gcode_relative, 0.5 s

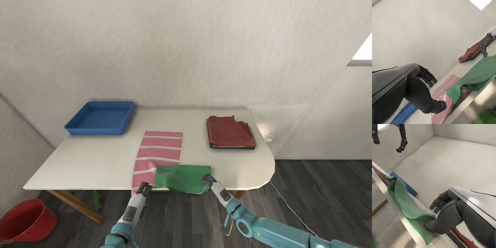R 422 -98 40, 63 44 -64, 53 36 77, 33, tips 15 23 125, 21 71 125, 4 71 125. L 336 155 117, 63 -11 -77, -76 14 -64, 51, tips 14 -14 124, 21 -80 125, 4 -80 125. Base. Head 0 42. Camera 113 0 712, 74 0 -67, 0 -100 0

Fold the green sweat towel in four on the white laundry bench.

T1 G91 G1 X-21.3 Y-2.1 Z0.2 A0.0 B0.0 C0.0 S42.6
T1 M100 (thumb) -0.2 -2.0 0.0
T1 M100 (index) 0.1 1.6 0.0
T1 M100 (middle) 0.0 1.6 0.0
T2 G91 G1 X0.0 Y0.0 Z0.0 A0.0 B0.0 C0.0 S51.5
